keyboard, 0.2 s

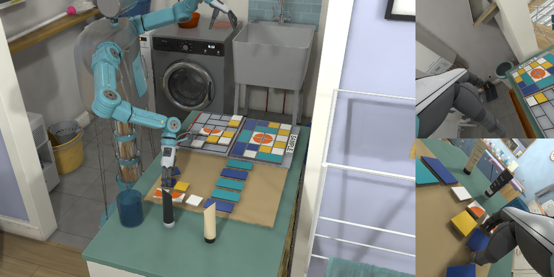R -169 1041 1384, 0 100 0, -19 0 -98, 63, tips 15 7 124, 21 86 125, 4 86 126. L 66 588 2004, 0 100 0, -100 0 4, 96, tips 15 12 123, 21 -106 124, 4 -106 125. Base. Camera 1084, -1 52 85, 100 1 0

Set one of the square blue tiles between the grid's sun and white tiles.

R> f3
